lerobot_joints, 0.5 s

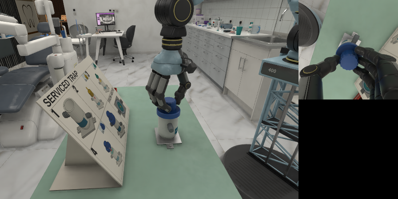R joints 9 34 8 98 -6 48 -1, 746 -35 969, 0 0 -100, 100 4 0, 43, tips 0 -32 176, 30 25 177, 0 34 178, -30 25 177. Torso joints 493. Camera 1037 428 1245, -38 -81 -45, -90 43 -1
{"j1.pos": 8.8, "j2.pos": 34.3, "j3.pos": 7.9, "j4.pos": 98.1, "j5.pos": -5.8, "j6.pos": 47.9, "j7.pos": -0.9, "grip.pos": 28, "thumb_x.pos": 0.0, "thumb_y.pos": -32.3, "thumb_z.pos": 176.0, "index_x.pos": 30.3, "index_y.pos": 24.7, "index_z.pos": 176.8, "middle_x.pos": 0.0, "middle_y.pos": 34.2, "middle_z.pos": 178.0, "ring_x.pos": -30.3, "ring_y.pos": 24.5, "ring_z.pos": 176.8, "t1.pos": 493.4}

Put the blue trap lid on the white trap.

{"j1.pos": -1.9, "j2.pos": 34.7, "j3.pos": -6.4, "j4.pos": 97.6, "j5.pos": 4.8, "j6.pos": 48.1, "j7.pos": 47.6, "grip.pos": 19, "thumb_x.pos": 0.0, "thumb_y.pos": -22.0, "thumb_z.pos": 173.5, "index_x.pos": 30.3, "index_y.pos": 24.8, "index_z.pos": 176.7, "middle_x.pos": 0.0, "middle_y.pos": 22.5, "middle_z.pos": 175.4, "ring_x.pos": -30.3, "ring_y.pos": 25.0, "ring_z.pos": 176.9, "t1.pos": 493.3}
